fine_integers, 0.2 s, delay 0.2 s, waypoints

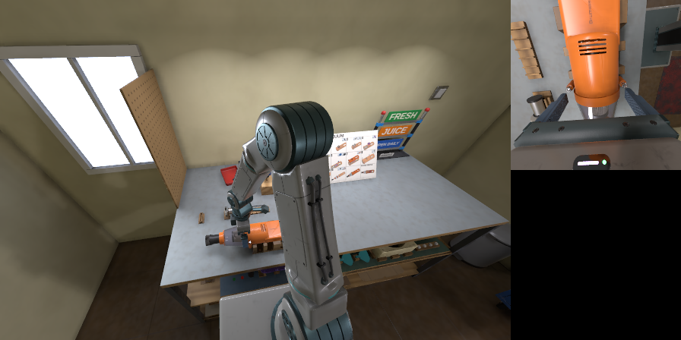R 391 120 867, 0 -1 -100, -100 1 0, 108. Base. Head -10 40. Camera 7 136 1528, 75 -13 -65, -17 -99 0
39126,11970,86726,22065,-22282,64,10789,0,0,0,-1708,7009

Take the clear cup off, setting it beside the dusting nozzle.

38742,12051,83812,21935,-22330,142,10789,14,-2,-2,-1723,7006
